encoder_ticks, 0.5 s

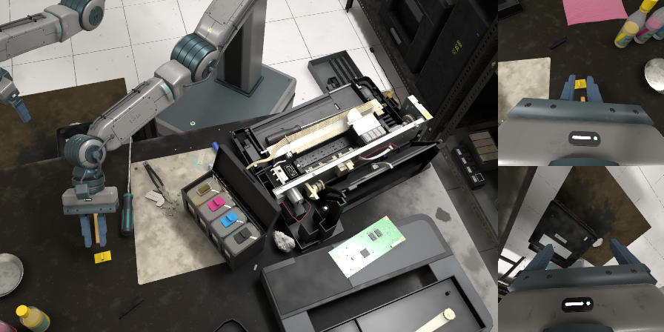R joints 47 0 67 0 -114 0, 724 -241 58, 0 0 -100, 0 -100 0, 110. L joints 58 -10 36 -37 -62 48, 908 202 71, 59 39 -71, 55 -83 0, 22. Torso joints 686. Camera 1113 677 1126, -45 -22 -86, -49 87 4
2582,2048,2812,2047,751,2048,110,2711,1938,2460,1624,1344,2599,22,686

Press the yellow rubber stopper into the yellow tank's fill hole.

2582,2048,2812,2047,751,2048,110,2730,1956,2346,1624,1446,2627,22,686
